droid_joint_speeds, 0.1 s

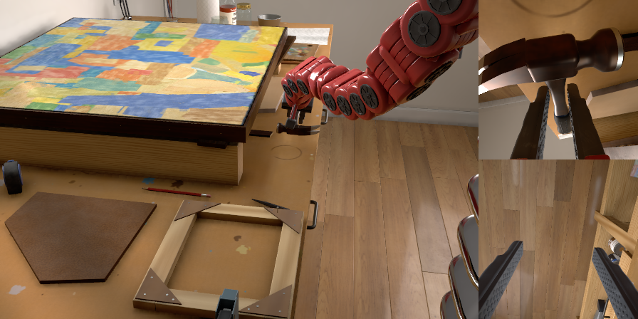R joints 2 33 -20 2 5 -34 39, 639 109 296, 0 0 -100, 0 100 0, 80. L joints 52 12 -12 12 7 -17 -48, 703 458 62, 68 8 -73, -1 99 10, 20. Torso joints 802. Camera -737 353 698, 87 16 -47, 18 -98 0

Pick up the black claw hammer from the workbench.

[0.00, 0.00, 0.00, 0.00, 0.00, 0.00, 0.00, 0.00, 0.20, -0.22, -0.07, 0.19, 0.39, 0.02, -0.24, 1.00, 0.000]
